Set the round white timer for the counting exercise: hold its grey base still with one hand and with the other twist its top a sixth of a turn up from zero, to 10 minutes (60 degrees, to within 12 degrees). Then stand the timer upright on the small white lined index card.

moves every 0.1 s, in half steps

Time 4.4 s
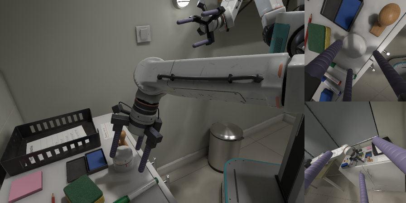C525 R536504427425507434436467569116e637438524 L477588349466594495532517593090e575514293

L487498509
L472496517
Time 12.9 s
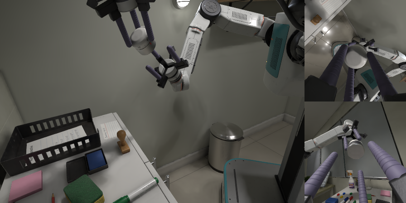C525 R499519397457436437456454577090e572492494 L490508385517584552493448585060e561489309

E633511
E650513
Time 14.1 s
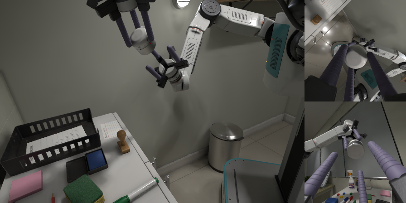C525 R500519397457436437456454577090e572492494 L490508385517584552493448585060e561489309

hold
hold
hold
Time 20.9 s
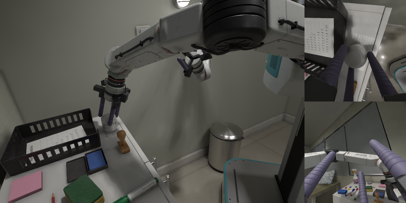C525 R530518425456436437456455577100e583488527 L448587407466594507563517576060e538496338

hold
hold
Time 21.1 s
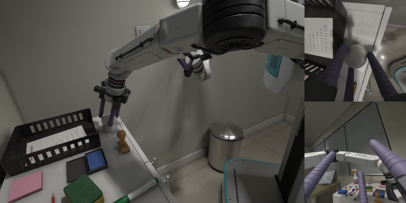C525 R530518425456436437456455577100e583488527 L448587407466594507563517576060e538497338

hold
hold
L502496501
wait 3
L504498501500500500524
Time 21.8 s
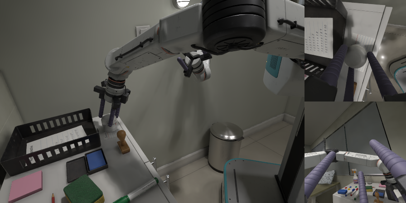C525 R530519425456436437456455577100e583488527 L448587407466594507563517576060e538497338

hold
hold
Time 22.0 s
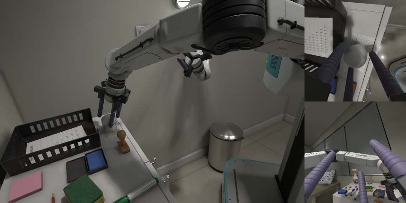C525 R530519425456436437456455577100e583488527 L448587407467594507563517576083e538497338

hold
L502496501
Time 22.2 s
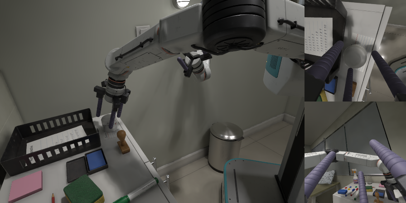C525 R530519425456436437456455577100e583488527 L448587407467594507563517576084e538497338

L506484500
L515466498499500502500
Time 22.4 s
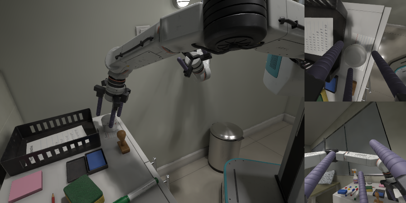C525 R530519425456436437456455577100e583488527 L449586407466594507563517576084e538496338

L524442496499500504500
L528422496500500506500
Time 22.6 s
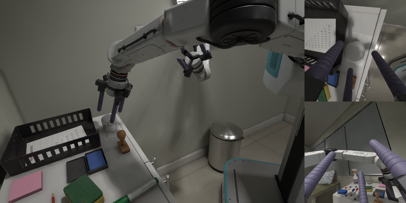C525 R530519425456436437456455577100e583488527 L451579407465593507562518576084e540493335

L528412496502500513500
L528412496503498518500e533466466
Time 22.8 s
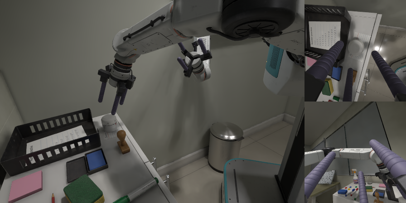C525 R530519425456435437456455577100e583488527 L454569406459591508561521576084e544490331

L524426496502498513500e528470475
L519446499502500509500
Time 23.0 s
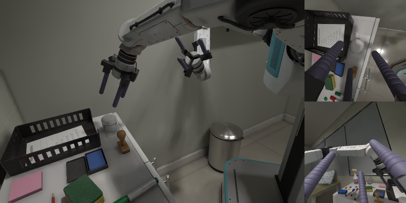C525 R530518425456435437456455577100e583488527 L457561406455589509560523577084e548486327

L511472499
L504490501
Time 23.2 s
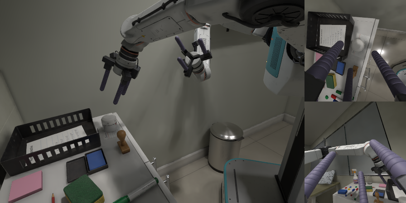C525 R530518425456436437456455577100e583488527 L457560405454588509560524577084e549485325

L501496502
hold
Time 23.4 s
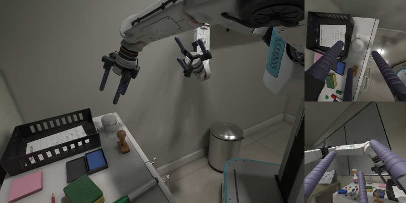C525 R530519425456436437456455577100e583488527 L457560405454588509560524577084e549485326

L504496501
hold
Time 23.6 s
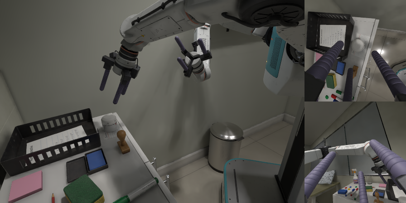C525 R530519425456436437456455577100e583488527 L457559405454588509560524577084e549485326

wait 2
L504496501
hold
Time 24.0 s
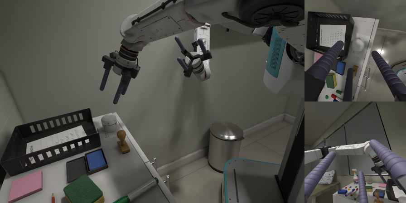C525 R530519425456436437456455577100e583488527 L457559405454588509560524577084e549485326

hold
hold
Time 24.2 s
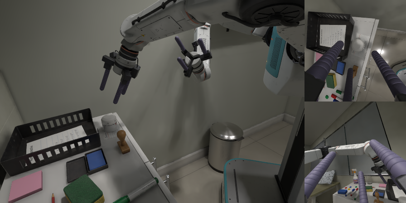C525 R530519425456436437456455577100e583488527 L458559405454588509560524577084e549485325

L502498501
hold
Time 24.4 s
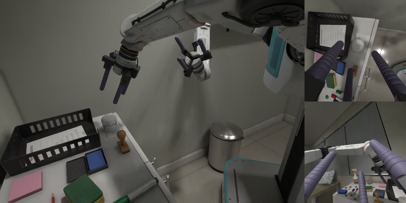C525 R530519425456436437456455577100e583488527 L457559405454588509560524577084e549485325

hold
hold
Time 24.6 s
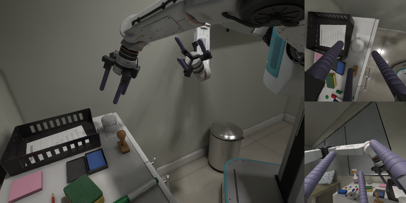C525 R530519425456436437456455577100e583488527 L457559405454588509560523577084e549485325

hold
hold
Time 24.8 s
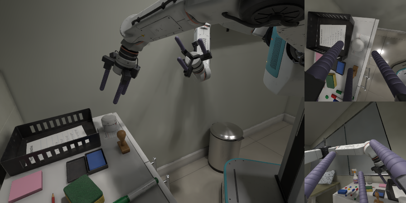C525 R530519425456436437456455577100e583488527 L457559405454588509560524577084e549485325

hold
hold
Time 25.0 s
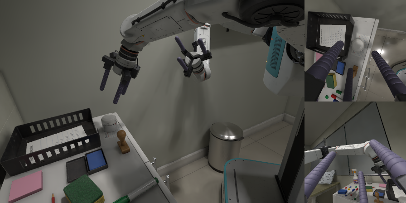C525 R530519425456436437456455577100e583488527 L457559405454588509560523577084e549485325

hold
hold
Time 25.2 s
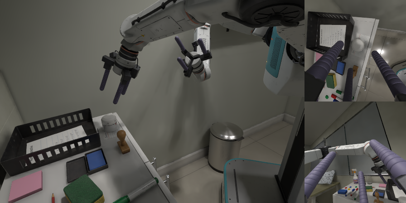C525 R530519425456436437456455577100e583488527 L457559405454588509560523577084e549485325

hold
hold
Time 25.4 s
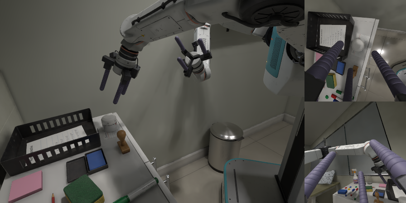C525 R530519425456436437456455577100e583488527 L457559405454588509560523577084e549485325

done
